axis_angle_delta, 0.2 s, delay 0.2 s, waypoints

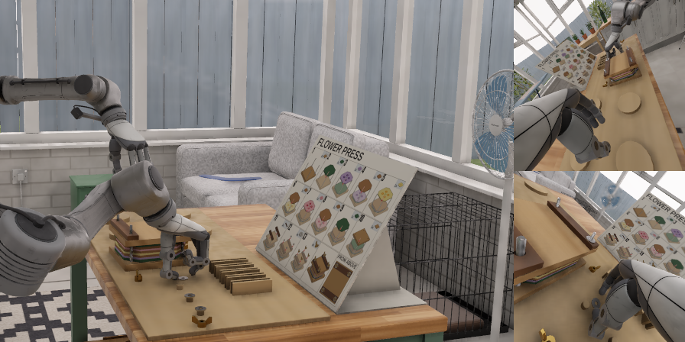R 681 -143 15, 3 1 -100, 94 35 3, 15, tips 16 29 122, 18 73 123, 6 47 80, -11 43 72. L 657 317 121, 0 0 -100, -51 86 0, 34, tips 14 -26 134, 25 -75 135, 6 -76 135, -11 -76 131. Base. Camera 274 -1629 526, 34 92 -19, 94 -34 3

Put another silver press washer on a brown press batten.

right position: 0.0 0.0 -0.6; rotation: -0.07 -0.13 -0.99 0.6; gripper: 1.5; thumb: 0.0 0.1 0.1; index: 0.0 -0.1 0.1; middle: 0.0 0.0 0.0; ring: 0.0 0.0 0.0
left position: 0.0 0.0 0.0; rotation: 0.76 0.29 0.58 0.2; gripper: 3.4; thumb: 0.0 0.0 0.0; index: 0.0 -0.1 0.0; middle: 0.0 0.0 0.1; ring: 0.0 0.0 0.0
base: 0.1 0.0 0.0
